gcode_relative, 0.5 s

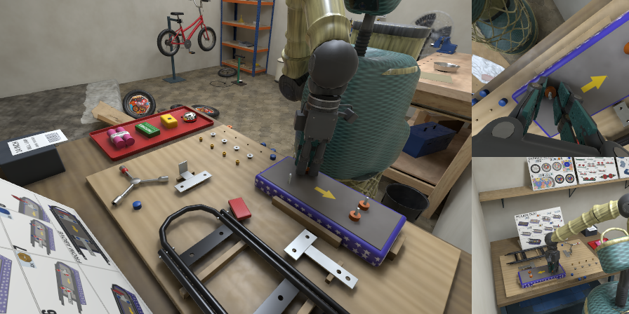R 527 177 76, 0 0 -100, 74 67 0, 24. Camera 978 428 415, -55 -62 -56, -77 64 5

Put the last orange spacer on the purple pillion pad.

G91 G1 X-1.9 Y-25.8 Z35.7 A0.1 B0.0 C4.0 S39.5
